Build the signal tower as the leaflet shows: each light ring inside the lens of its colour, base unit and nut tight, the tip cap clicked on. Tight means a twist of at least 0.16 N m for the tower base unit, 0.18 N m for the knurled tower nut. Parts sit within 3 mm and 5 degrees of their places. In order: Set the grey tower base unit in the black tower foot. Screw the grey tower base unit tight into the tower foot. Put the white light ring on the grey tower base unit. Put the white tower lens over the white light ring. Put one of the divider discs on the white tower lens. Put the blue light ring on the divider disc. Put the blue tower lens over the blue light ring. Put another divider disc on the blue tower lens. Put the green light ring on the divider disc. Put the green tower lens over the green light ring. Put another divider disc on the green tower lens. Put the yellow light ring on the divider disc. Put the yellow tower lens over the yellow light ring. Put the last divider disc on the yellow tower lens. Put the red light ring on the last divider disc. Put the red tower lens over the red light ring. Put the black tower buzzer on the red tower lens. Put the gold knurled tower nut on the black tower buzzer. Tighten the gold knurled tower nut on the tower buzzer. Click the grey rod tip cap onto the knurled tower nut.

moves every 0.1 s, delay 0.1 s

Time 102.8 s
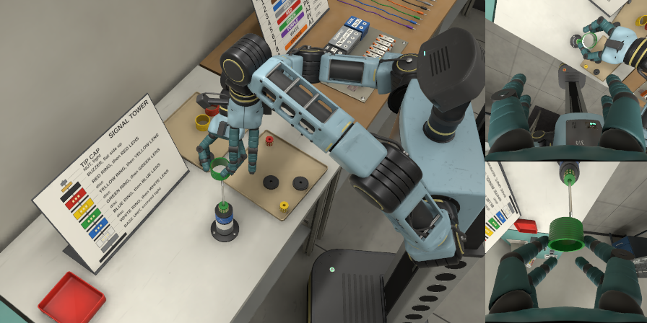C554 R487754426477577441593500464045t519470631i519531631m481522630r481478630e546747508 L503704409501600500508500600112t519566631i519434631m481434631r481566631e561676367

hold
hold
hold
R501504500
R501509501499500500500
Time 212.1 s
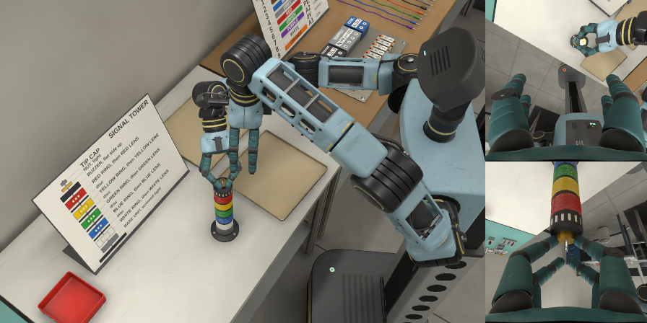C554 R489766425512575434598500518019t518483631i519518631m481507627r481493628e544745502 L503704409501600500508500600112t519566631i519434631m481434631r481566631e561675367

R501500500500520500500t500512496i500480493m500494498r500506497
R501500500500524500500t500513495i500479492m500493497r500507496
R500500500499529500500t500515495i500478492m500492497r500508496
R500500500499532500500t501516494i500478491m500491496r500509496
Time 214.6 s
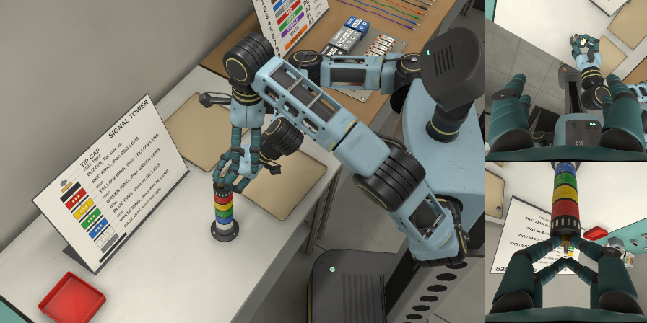C554 R488766427434575497504500400012t519486630i519513630m481506627r481494628e543743500 L503704409500600500508500600112t519566631i519434631m481434631r481566631e561676368

R492500501t500501499i500499499m500499499r500501499
Rt500499499i500500499m500501499r500500499
R494500500t499497500i500501499m500503499r500497500
R497500500500498501500t499492500i500506499m500512501r500488501
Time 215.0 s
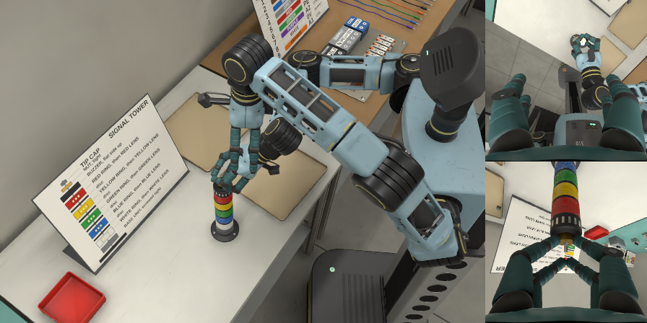C554 R487766427434575498503500400019t520483630i519518631m481508628r481493627e543743500 L503704409500600500508500600112t519566631i519434631m481434631r481566631e561676368

R499500499500493501500t499491501i500507500m500514503r500486503
R502500499500486501500t499491501i500508500m500513503r500487503
R502499499500480501500t500497501i500504501m500509502r500491502
R502499500500473500500t500501500i500501501
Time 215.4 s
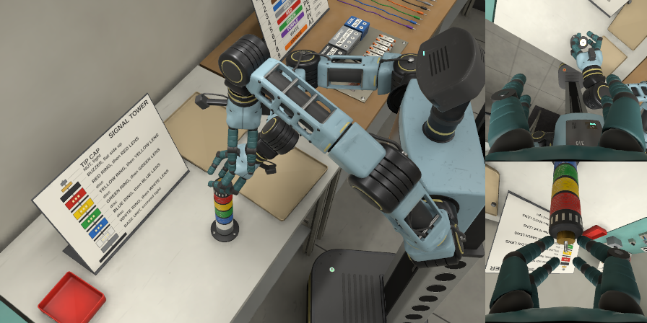C554 R486766427434575492512500401037t518473631i519525630m481521630r481479630e544744503 L502704409501600500508500600112t519566631i519434631m481434631r481566631e561675367

R501499500500467500500m500503501r500497501
R501499499500461500500t500501500
R502500499500458500500
R502499499499457500500m500501500r500499500
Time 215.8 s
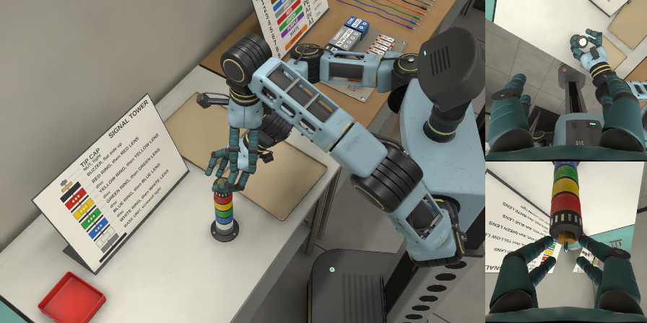C554 R486766426441575470547501412035t518475631i519526631m481525631r481475631e547745512 L502704409501600500508500600112t519566631i519434631m481434631r481566631e561675367

R502499500499458500500
R502498499499462500500
R501498499499469501500
R501498499499479501500
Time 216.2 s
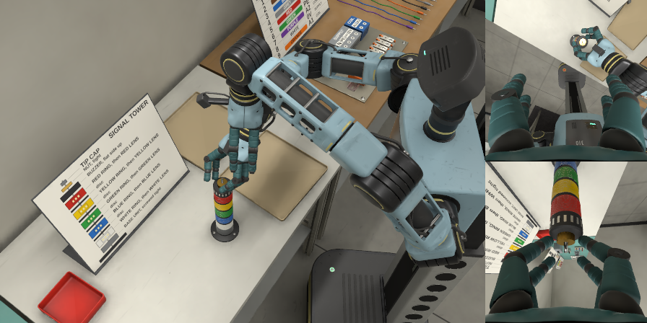C554 R487766425460575447580500441035t518474631i519525631m481526631r481474631e550747516 L503704409500600500508500600112t519566631i519434631m481434631r481566631e561675367

R501499499499488500500
hold
hold
hold
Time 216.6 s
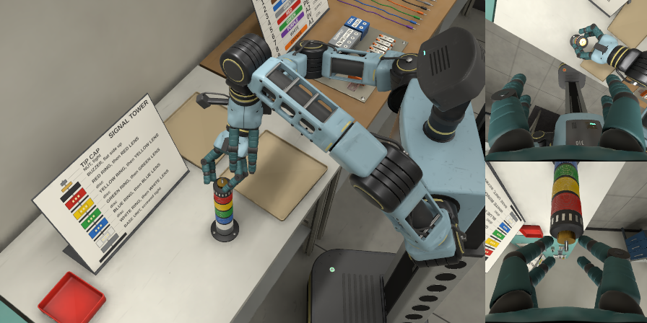C554 R487766425468574441588500453035t518474631i519525631m481526631r481474631e549747515 L502704409501600500508500600112t519566631i519434631m481434631r481566631e561675367

hold
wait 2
Rt500512500i500488500m500488500r500512500
hold
Rt500512500i500488500m500488500r500512500
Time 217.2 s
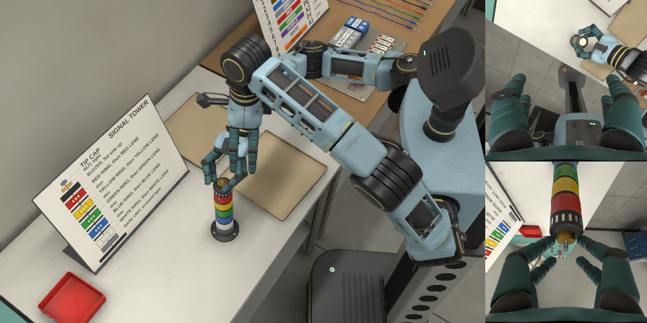C554 R487766425468574441588500453025t518480632i519521632m481518631r481482631e549747515 L503704409501600500508500600112t519566631i519434631m481434631r481566631e561675367

Rt500505497i500491496m500495497r500506497
R501501500500503500500t500504497i500490495m500496497r500504497
R501501500500510501500t500505497i500488495m500497497r500503497
R501500501500518501500t500506498i500487495m500497498r500503498
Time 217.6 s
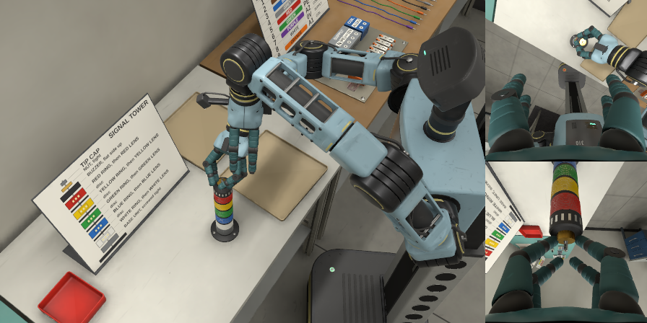C554 R487766425467574442587500450020t518482631i519518630m481512628r481489629e550747516 L502704409501600500508500600112t519566631i519434631m481434631r481566631e561675367

R501500501500526501500t500509497i500486496m500494498r500506498
R500500501500531500500t500510497m500493498r500507498
R500500501500535500500t501511496i500485495m500494498r500507498
R500500501500536500500t501512496i500484495m500495498r500505498
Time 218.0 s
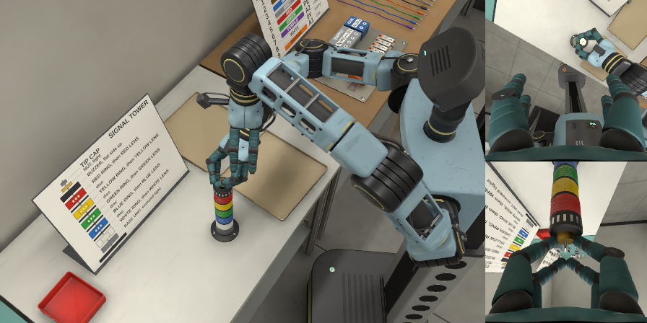C554 R487766426451574455568500426020t518481631i519517630m481507627r481494627e549746515 L503704409500600500508500600112t519566631i519434631m481434631r481566631e561675367

R499500501500537500500t501514495i500483494m500494497r500506497e490493482
R498500500500536500500i500481493m500493497r500507497
R497500499500536501500t500513495i500480492m500492496r500508496
R497500499500533501500t500514495i500479492m500491496r500509496
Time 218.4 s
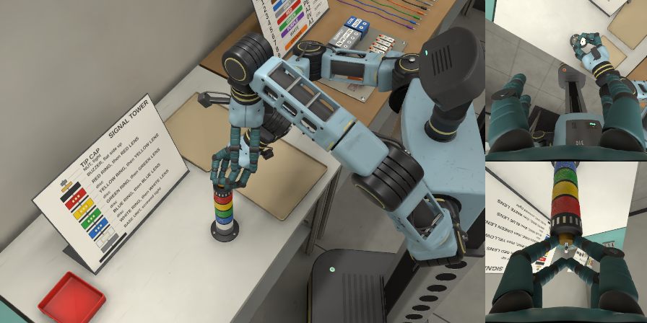C554 R487766427438575477534500406017t518483630i519517630m481506627r481494627e546744509 L503704409500600500508500600112t519566631i519434631m481434631r481566631e561676368

R496500500500529501500t500515494i500478491m500490495r500510495
R497500500500521500500t501516493i500477490m500489494r500511494
R499500500500513500500t500517493i500475489m500488494r500512493
Rt500518492i500474488m500487493r500513493
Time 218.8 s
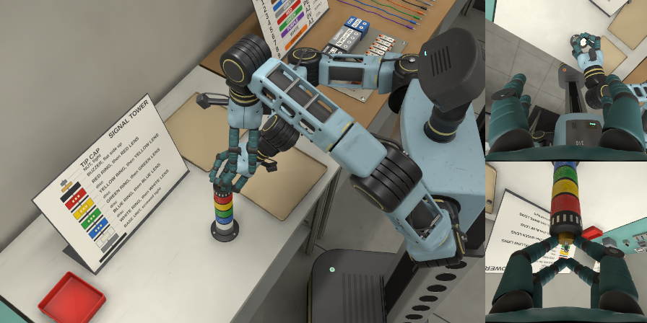C554 R486766427434575494509500400018t518483631i519517630m481506627r481495627e543743502 L503704409501600500508500600112t519566631i519434631m481434631r481566631e561676368

Rt500519492i500473487m500486492r500514492
hold
Rt501520491i500471486m500484491r500516491
Rt501516493i500477490m500487493r500512493
R500499500t500506498i500492497m500496498r500504498
Rt500499500i500501500m500501500r500499500
Rt500497500i500503500m500503500r500497500
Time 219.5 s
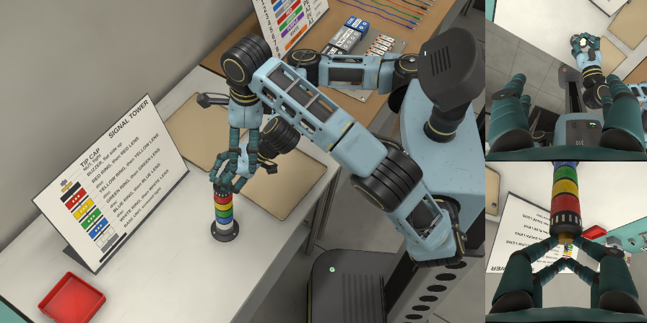C554 R486766427434575495507500400020t518481631i519518630m481507627r481494627e543743501 L503704409500600500508500600112t519566631i519434631m481434631r481566631e561676368

R501497500t500495500i500505500m500505500r500495500
R504487501t500492500i500509500m500513502r500487502
R507477504t500495500m500514503r500485503
R509475521500503500500i500503500m500512503r500487503
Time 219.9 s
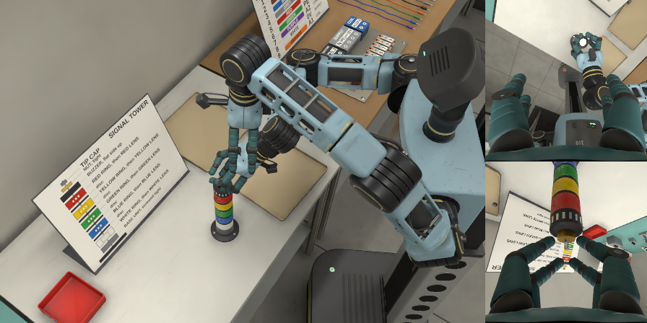C554 R487763428433574496507500400035t518474631i519526630m481517628r481483629e543742501 L502704409501600500508500600112t519566631i519434631m481434631r481566631e561676367

R510482541500506500500m500508502r500492502
R509495562500510500500t501500500r500495501
R508507575500511499500i500499501m500503501e524505554
R508515582501512499500
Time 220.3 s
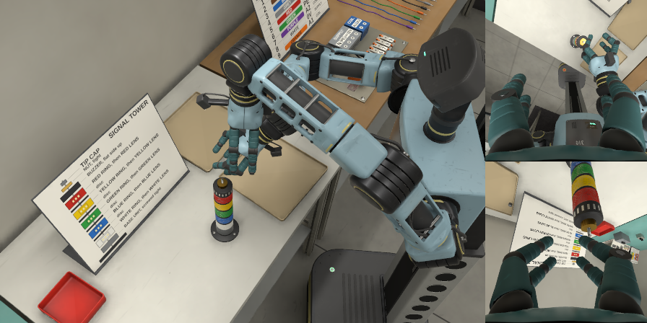C554 R489760443433574501499500400036t519474631i519526631m481524630r481475630e547742513 L502704409501600500508500600112t519566631i519434631m481434631r481566631e561676367

R508518585501513499500
R508519585501513499500
R508519585500514499500
R508519584500514499500
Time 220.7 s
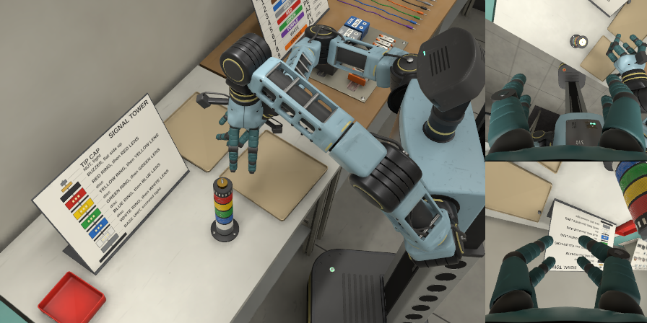C554 R491766471434575510485500401035t519474631i519525631m481525631r481475630e560744531 L503704409501600500508500600112t519566631i519434631m481434631r481566631e561676368

R508518584500513499500e552498542
R508519584501513499500e553493538
R508518583501513499500
R508517578501512499500
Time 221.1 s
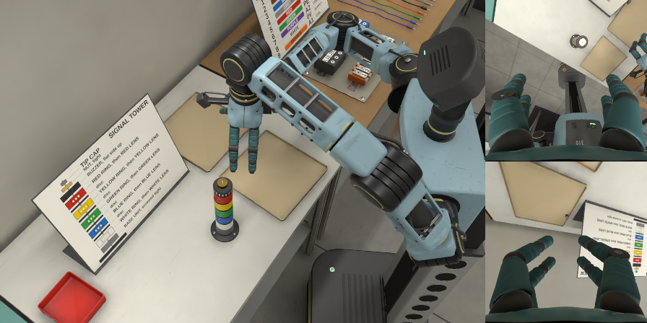C554 R493772498437575519471500404035t519474631i519525631m481525631r481475630e577743544 L503704409501600500508500600112t519566631i519434631m481434631r481566631e561676368

R507515571500511499500
R506512561500510499500
R506511551500509499500
R504507533
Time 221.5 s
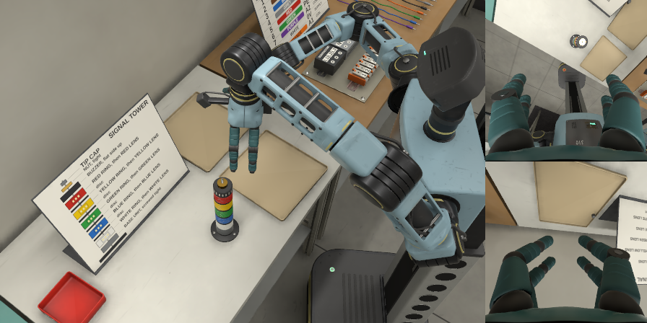C554 R495777519440576525460500408035t519474631i519525631m481525631r481475631e590741550 L503704409501600500508500600112t519566631i519434631m481434631r481566631e561676368

R503503518
R502500506501501500500
hold
hold
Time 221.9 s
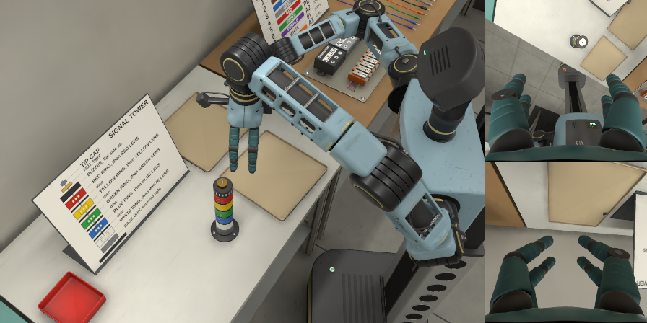C554 R496778524441576527458500409035t519474631i519525631m481525631r481475631e592740551 L502704409501600500508500600112t519566631i519434631m481434631r481566631e561676368

hold
hold
hold
R501499497
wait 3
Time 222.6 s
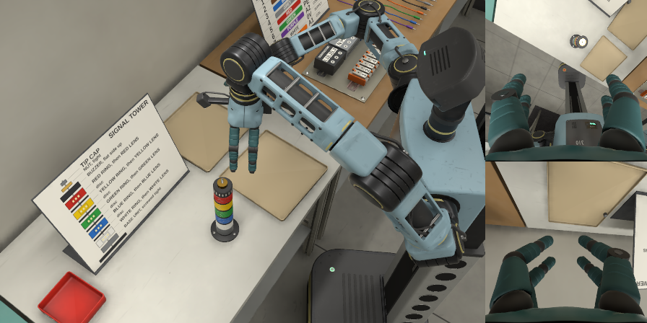C554 R496778524441576528458500409035t519474631i519525631m481525631r481475631e592740550 L503704409501600500508500600112t519566631i519434631m481434631r481566631e561676368

hold
B502503505
B509511518
B517522536
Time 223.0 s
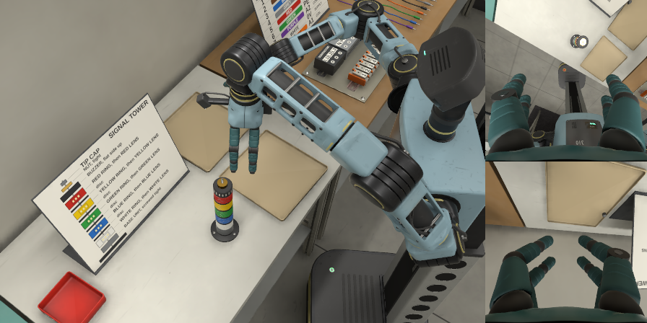C554 R493778521440576526460500408035t519474631i519525631m481525631r481475631e588740548 L503703407500600499506501600112t519566631i519434631m481434631r481566631e561676365

B524533552
B528540562
B530542565
B527538559
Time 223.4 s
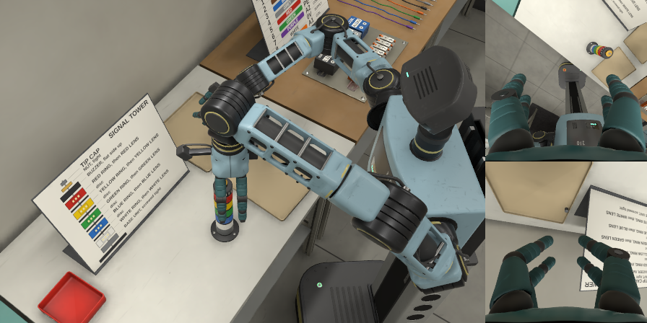C554 R466778482438576517475501403035t519474631i519525631m481525631r481475631e556741527 L493704370501600500490500599112t519566631i519434631m481434631r481566631e560676341

B521529547
B513518529
hold
hold
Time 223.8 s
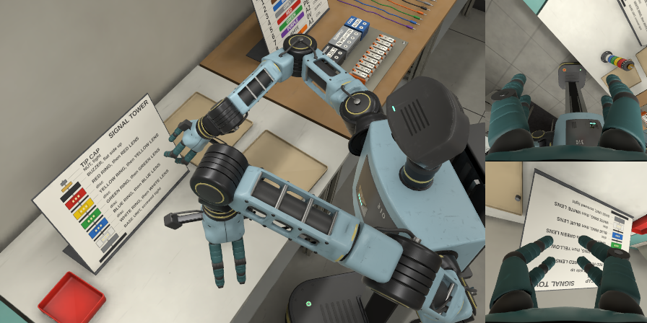C554 R455777459436576511484501401035t519474631i519525631m481525631r481475631e541740512 L493704350500600501481499598112t519566631i519434631m481434631r481566631e562675328

R500501504
hold
hold
hold
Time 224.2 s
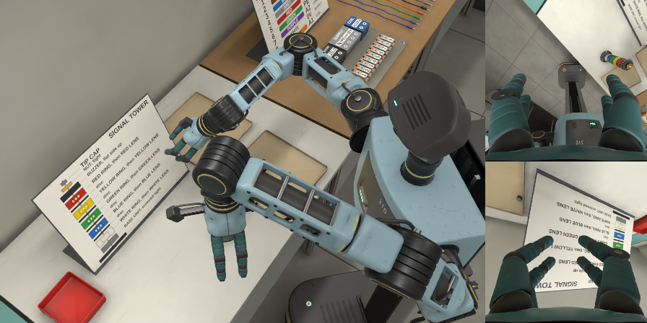C554 R455778461436576510484500401035t519474631i519525631m481525631r481475631e541740513 L493704353501600500481500598112t519566631i519434631m481434631r481566631e561676328

hold
hold
hold
hold
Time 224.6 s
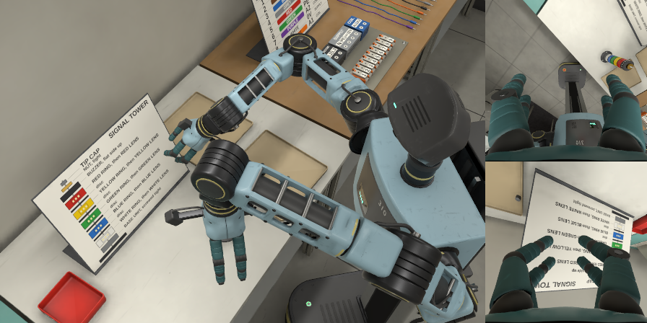C554 R456778461436576510484500401035t519474631i519525631m481525631r481475631e541740513 L493704352500600500481500598112t519566631i519434631m481434631r481566631e561676328

hold
hold
hold
R507505510500494500500t500503500i500496499m500497500r500502500
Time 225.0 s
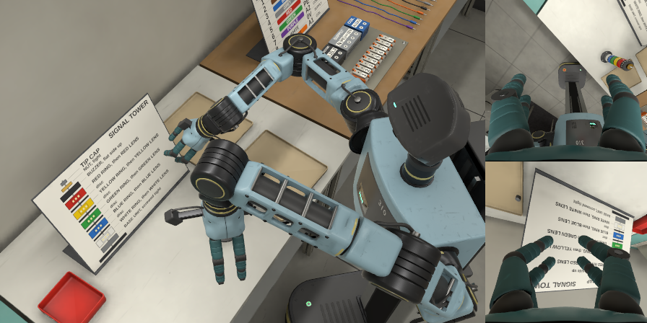C554 R455778461436576511484500401035t519474631i519525631m481525631r481475631e541740513 L493704352501600500481500598112t519566631i519434631m481434631r481566631e561676328

R513513522500488500500t500505500i500495499m500495500r500504500
R521524539500478500500i500496500r500504501
R527532551499470500500t500501500i500498500m500498500r500501500
R525536558499465499500t500504499i500493499m500494499r500506499
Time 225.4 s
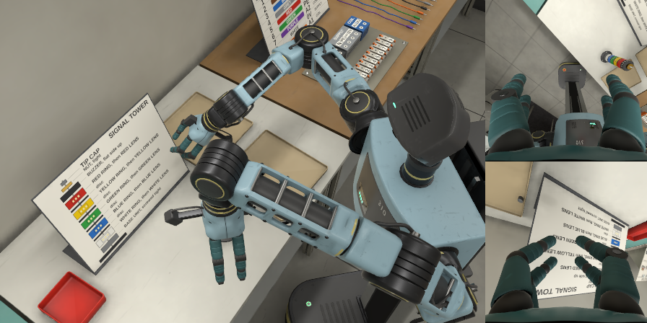C554 R460785470436577498504501400027t519479631i519521631m481521631r481478631e555734519 L493704352501600500481500598112t519566631i519434631m481434631r481566631e561676328

R519537561499463500500t500502500i500497500m500497500r500503500
R503536560500463501500t500504499i500494498m500494498r500506498
R486536558500464502500t500499501i500503501m500502501r500499501
R471536554500465502500m500503501
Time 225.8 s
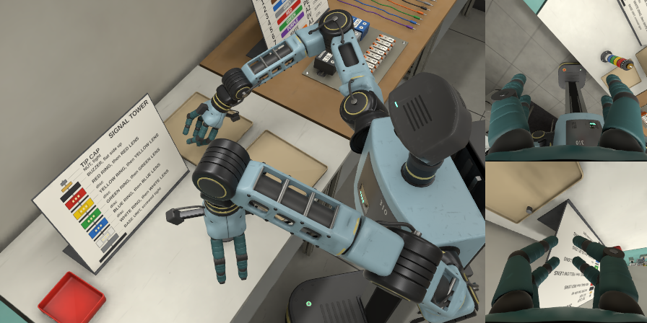C554 R464797488443578472543499410019t519482630i519517630m481517630r481483630e565729521 L493704352500600500481500598112t519566631i519434631m481434631r481566631e561676328

R461535547500466502500i500504501r500497501
R456532540500467502500
R460526531500472502500
R470520521500478501500
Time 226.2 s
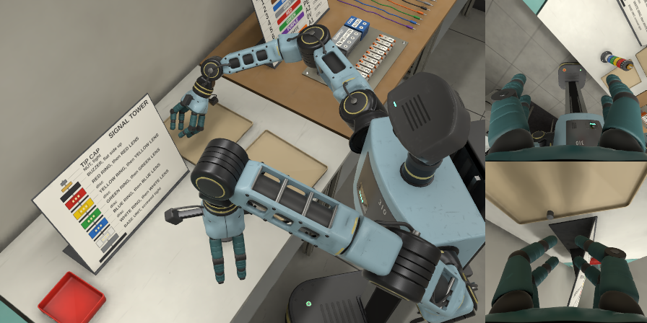C554 R451808503456577453573499431025t519480631i519520631m481520631r481480631e547742516 L493704353500600500481500598112t519566631i519434631m481434631r481566631e561676328

R483512511500487501500
hold
hold
hold
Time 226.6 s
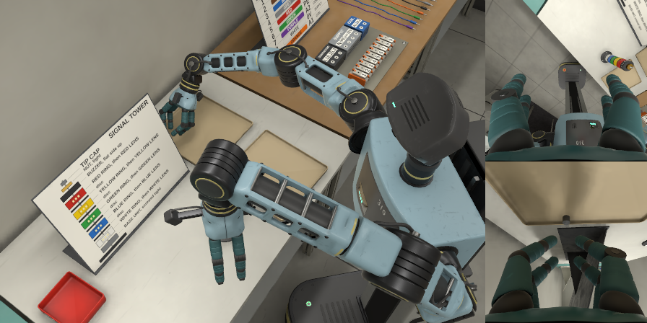C554 R446812506461576448580500440025t519480631i519521631m481520631r481480631e537747509 L493704352500600500481500598112t519566631i519434631m481434631r481566631e561676328

hold
R500500497
R496508492
R493517487
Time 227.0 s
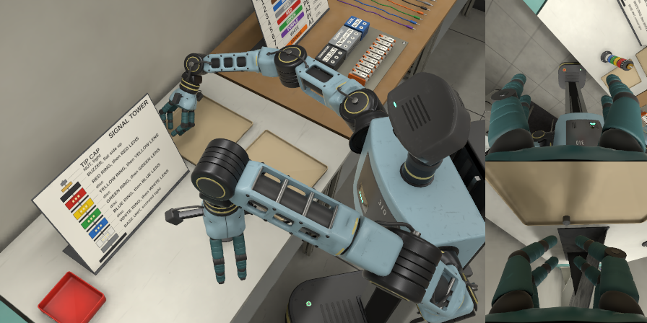C554 R446812505461576448580500440025t519480631i519521631m481520631r481480631e536748508 L493704352501600500481500598112t519566631i519434631m481434631r481566631e561676328

R492525485
R493528486
R495527490501500500500
R497524493
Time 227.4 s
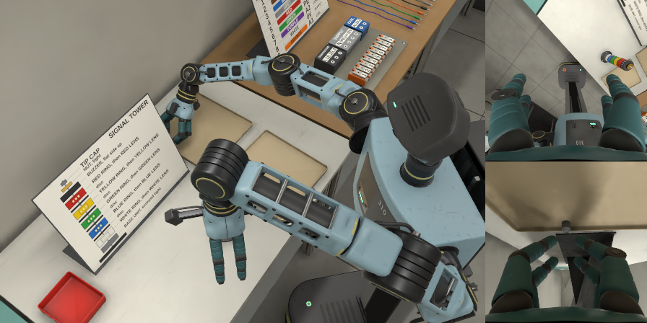C554 R443821501461576448580500440025t519480631i519521631m481520631r481480631e532753503 L493704352500600500481500598112t519566631i519434631m481434631r481566631e561676328

R499515496
R501508498
hold
hold
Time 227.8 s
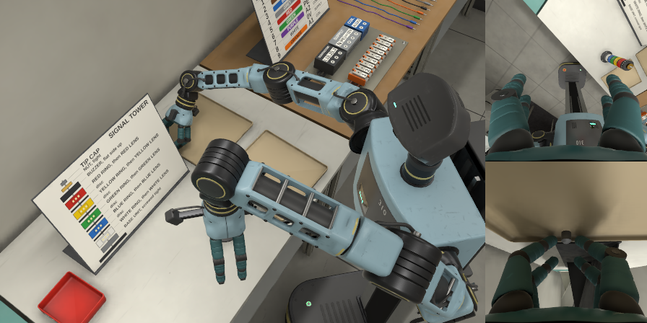C554 R442825500462577449580500440025t519480631i519521631m481520631r481480631e529755500 L493704352500600500481500598112t519566631i519434631m481434631r481566631e561676328

hold
hold
Rt500505500i500495500m500495500r500505500
hold
Rt500506500i500495500m500495500
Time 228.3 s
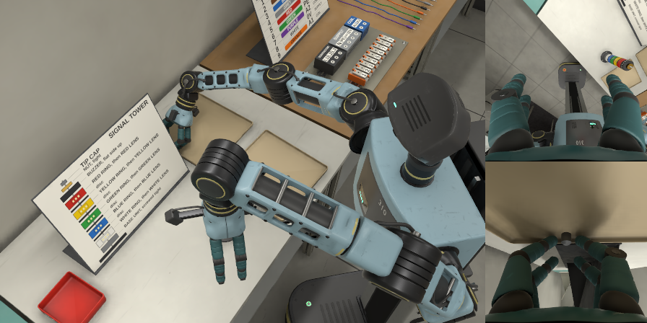C554 R442825501461577449580500440021t519482631i519519631m481518631r481482631e530755500 L493704352500600500481500598112t519566631i519434631m481434631r481566631e561676328

Rt500506500i500495500m500494500r500505500
Rt500506500i500495500m500495500r500505500
Rt500507499i500495500m500494500r500505500
Rt500502499i500500499m500494500r500505500
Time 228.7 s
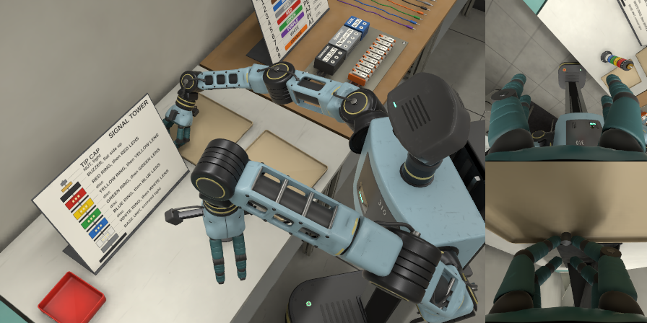C554 R442825501461577449580501440012t518486632i519514631m481512631r481487631e530755500 L493704352500600500481500598112t519566631i519434631m481434631r481566631e561676328

Rm500494500r500505500
Rm500495500r500505500
Rr500505500
Rt500503499i500497500m500497499r500502499
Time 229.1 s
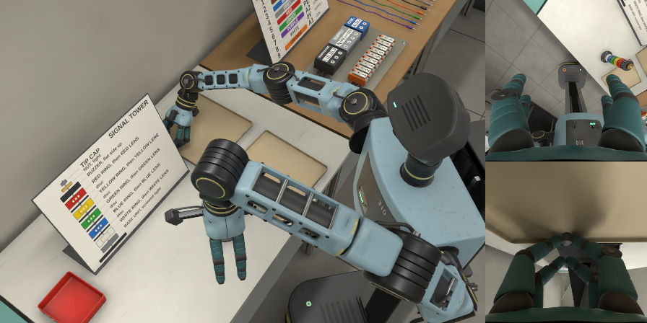C554 R442825501461577449580500440013t518486631i519515631m481506632r481492631e530755500 L493704352500600500481500598112t519566631i519434631m481434631r481566631e561676328

Rt500506498i500493498m500493496r500506497
hold
hold
Rt500503499i500495499m500495498r500504498
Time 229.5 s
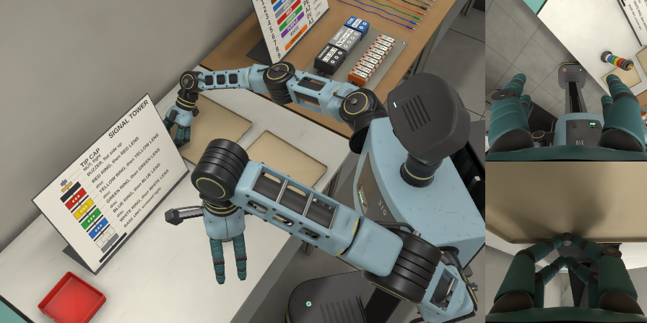C554 R442825500462577449580500440011t518488631i519515631m481505631r481493631e530755500 L493704352500600500481500598112t519566631i519434631m481434631r481566631e561676328

hold
hold
hold
R501492499
R501480499
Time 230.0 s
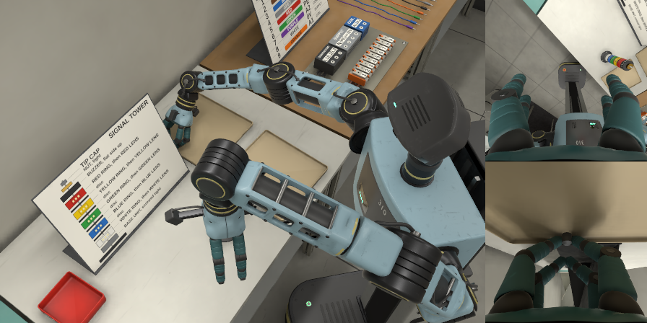C554 R442825501462577449580500440011t518488631i519515631m481505631r481493631e530755500 L493704352500600500481500598112t519566631i519434631m481434631r481566631e561676328

R503464498500499500500
R508449497500498500500
R518438493499495500500
R531433489499490500500
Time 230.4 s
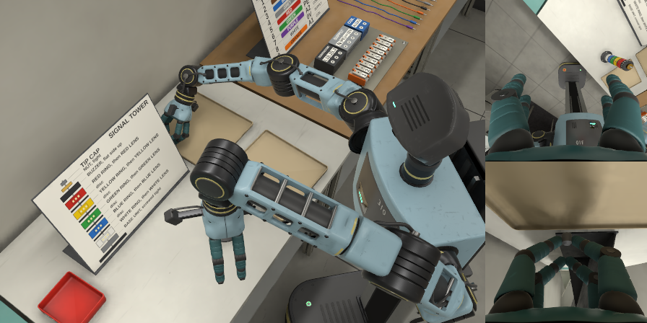C554 R443814500462577449581500441011t518488631i519515631m481505631r481493631e536748508 L493704352501600500481500598112t519566631i519434631m481434631r481566631e561676328

R543432485499486500500
R550431483499483500500
R554432481499482500500t500504499i500493498r500505498
R555432480499481499500i500493497m500494497
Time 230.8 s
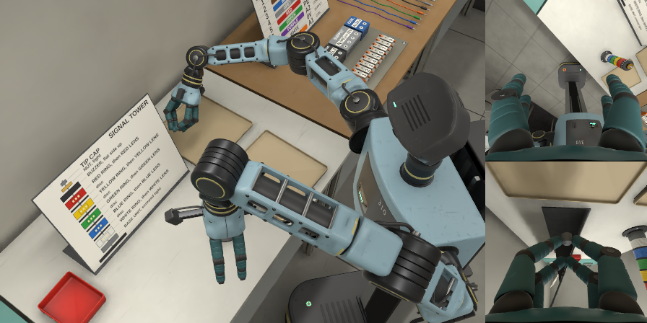C554 R456793496469577444588501452011t518488631i519515631m481505631r481493631e550737517 L493704352501600500481500598112t519566631i519434631m481434631r481566631e561676328

R554432478499480499500
R553433475499479499500
R552436468499477499500
R549439460500475499500
